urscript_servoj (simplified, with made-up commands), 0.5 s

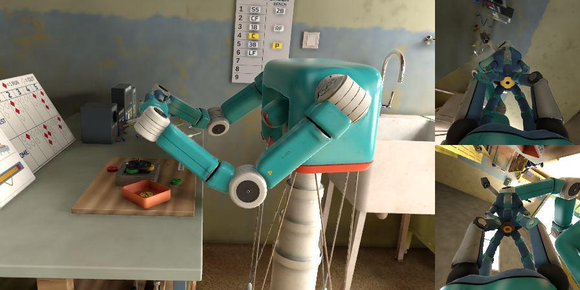R joints 43 24 -17 90 112 -62 -128, 503 -32 215, 0 100 1, -94 0 34, 18, tips 0 -16 123, 16 0 123, 0 16 123, -16 0 123. L joints 43 1 0 88 -93 78 11, 503 -16 215, 0 -100 0, 90 0 43, 18, tips 0 16 123, 15 0 123, 0 -15 123, -16 0 123. Torso joints 379. Base. Camera 457 1114 431, -13 -95 -28, -99 12 5
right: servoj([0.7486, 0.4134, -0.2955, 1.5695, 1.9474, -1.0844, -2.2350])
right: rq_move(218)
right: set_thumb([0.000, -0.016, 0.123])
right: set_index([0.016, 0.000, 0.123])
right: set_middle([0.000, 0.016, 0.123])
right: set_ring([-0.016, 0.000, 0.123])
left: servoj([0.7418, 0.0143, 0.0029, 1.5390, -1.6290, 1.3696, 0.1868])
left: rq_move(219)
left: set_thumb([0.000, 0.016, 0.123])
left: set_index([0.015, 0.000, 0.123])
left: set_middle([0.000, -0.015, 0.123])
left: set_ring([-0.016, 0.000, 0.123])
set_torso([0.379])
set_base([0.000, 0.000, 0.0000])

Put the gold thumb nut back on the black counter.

right: servoj([0.7469, 0.4166, -0.2923, 1.5711, 1.9502, -1.0870, -2.2348])
right: rq_move(193)
right: set_thumb([0.000, -0.022, 0.123])
right: set_index([0.023, 0.000, 0.123])
right: set_middle([0.000, 0.023, 0.123])
right: set_ring([-0.023, 0.000, 0.123])
left: servoj([0.7411, 0.0152, 0.0036, 1.5394, -1.6289, 1.3705, 0.1865])
left: rq_move(249)
left: set_thumb([0.000, 0.005, 0.117])
left: set_index([-0.001, 0.000, 0.114])
left: set_middle([0.000, 0.001, 0.114])
left: set_ring([0.001, 0.000, 0.114])
set_base([0.000, 0.000, -0.0002])
